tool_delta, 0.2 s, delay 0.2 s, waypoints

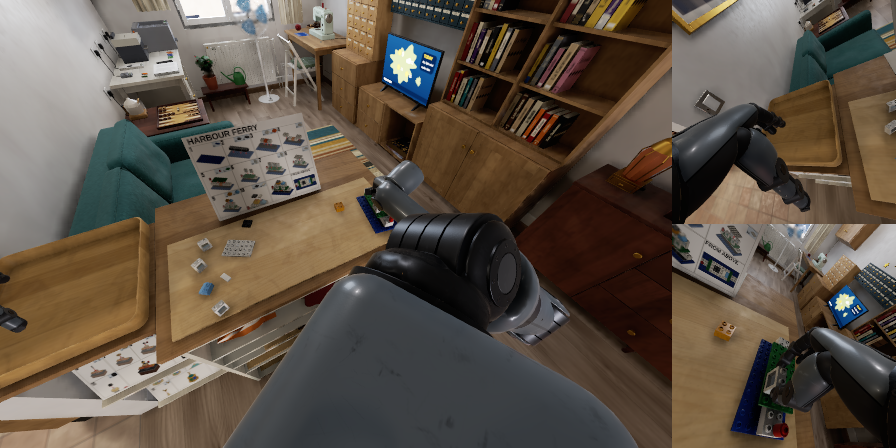R 148 556 552, 1 100 3, -9 -3 100, 15, tips 16 24 124, 25 65 125, 6 45 64, -14 43 56. L -519 345 124, 0 100 0, 85 0 -53, 96, tips 17 13 122, 29 -106 123, 6 -107 125, -18 -107 121. Base. Head -58 51. Camera 657, 0 78 63, 100 0 0

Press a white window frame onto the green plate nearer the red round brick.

R500499509500501498486t505530490i498472488m500500500r500500501 L500500500 B500500500
